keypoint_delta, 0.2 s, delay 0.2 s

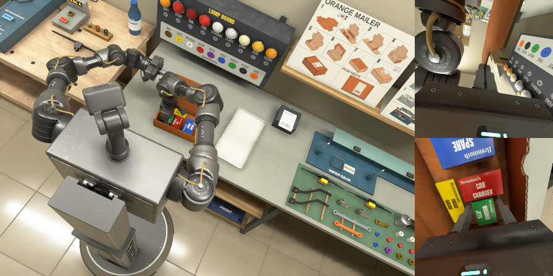R 51 1343 793, 7 100 -5, -36 -2 -93, 55. L 49 1118 890, 93 0 -36, 36 1 93, 2. Base. Camera 1369, 16 88 46, 98 -18 0

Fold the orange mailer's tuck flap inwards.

R505439500498500501501500500 L500500500499499496502500504 B500500500
